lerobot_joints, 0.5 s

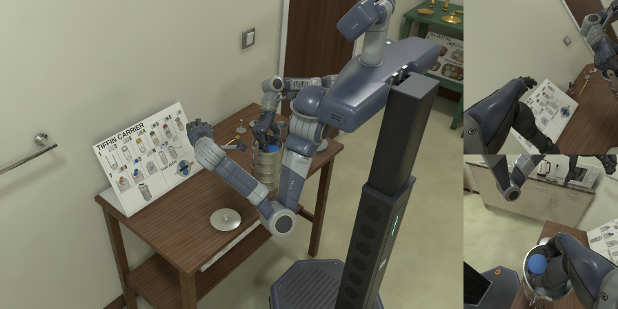R joints 19 54 -76 93 90 -76 -15, 309 81 226, -45 2 -89, 3 100 1, 29, tips 15 16 124, 15 76 126, 6 44 74, -10 40 66, -21 39 59. L joints 95 37 -39 110 95 -95 -43, 375 364 356, 41 -29 -87, -71 50 -50, 96, tips 15 28 114, 21 -121 115, 4 -122 116, -13 -122 112, -28 -118 91. Torso joints 664. Base. Camera -492 1180 1255, 53 -58 -62, -74 -67 0
{"right_j1.pos": 19.3, "right_j2.pos": 54.3, "right_j3.pos": -76.3, "right_j4.pos": 92.6, "right_j5.pos": 90.5, "right_j6.pos": -75.6, "right_j7.pos": -15.2, "right_grip.pos": 30, "right_thumb_x.pos": 14.6, "right_thumb_y.pos": 15.9, "right_thumb_z.pos": 124.3, "right_index_x.pos": 15.1, "right_index_y.pos": 76.4, "right_index_z.pos": 125.5, "right_middle_x.pos": 6.3, "right_middle_y.pos": 43.7, "right_middle_z.pos": 73.9, "right_ring_x.pos": -9.7, "right_ring_y.pos": 39.9, "right_ring_z.pos": 65.6, "right_little_x.pos": -21.1, "right_little_y.pos": 39.2, "right_little_z.pos": 59.1, "left_j1.pos": 95.5, "left_j2.pos": 37.0, "left_j3.pos": -39.2, "left_j4.pos": 109.8, "left_j5.pos": 94.6, "left_j6.pos": -94.9, "left_j7.pos": -42.7, "left_grip.pos": 100, "left_thumb_x.pos": 15.3, "left_thumb_y.pos": 27.7, "left_thumb_z.pos": 114.2, "left_index_x.pos": 21.2, "left_index_y.pos": -121.3, "left_index_z.pos": 114.9, "left_middle_x.pos": 4.2, "left_middle_y.pos": -121.7, "left_middle_z.pos": 116.0, "left_ring_x.pos": -12.6, "left_ring_y.pos": -122.1, "left_ring_z.pos": 112.3, "left_little_x.pos": -28.5, "left_little_y.pos": -118.2, "left_little_z.pos": 91.3, "t1.pos": 664.4, "forward.pos": 0.0, "left.pos": 0.0, "turn_left.pos": 0.0}

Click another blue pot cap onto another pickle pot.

{"right_j1.pos": 18.9, "right_j2.pos": 57.0, "right_j3.pos": -75.2, "right_j4.pos": 93.8, "right_j5.pos": 92.4, "right_j6.pos": -76.2, "right_j7.pos": -13.0, "right_grip.pos": 13, "right_thumb_x.pos": 15.8, "right_thumb_y.pos": 28.9, "right_thumb_z.pos": 122.1, "right_index_x.pos": 16.0, "right_index_y.pos": 63.8, "right_index_z.pos": 123.3, "right_middle_x.pos": 6.3, "right_middle_y.pos": 43.8, "right_middle_z.pos": 67.8, "right_ring_x.pos": -9.7, "right_ring_y.pos": 39.9, "right_ring_z.pos": 60.4, "right_little_x.pos": -20.6, "right_little_y.pos": 39.3, "right_little_z.pos": 54.2, "left_j1.pos": 95.4, "left_j2.pos": 37.1, "left_j3.pos": -39.2, "left_j4.pos": 109.8, "left_j5.pos": 94.6, "left_j6.pos": -94.8, "left_j7.pos": -42.6, "left_grip.pos": 100, "left_thumb_x.pos": 15.2, "left_thumb_y.pos": 27.7, "left_thumb_z.pos": 114.2, "left_index_x.pos": 21.2, "left_index_y.pos": -121.2, "left_index_z.pos": 115.0, "left_middle_x.pos": 4.2, "left_middle_y.pos": -121.7, "left_middle_z.pos": 115.9, "left_ring_x.pos": -12.6, "left_ring_y.pos": -122.3, "left_ring_z.pos": 112.2, "left_little_x.pos": -27.9, "left_little_y.pos": -118.5, "left_little_z.pos": 91.2, "t1.pos": 663.6, "forward.pos": 0.1, "left.pos": 0.0, "turn_left.pos": 0.0}
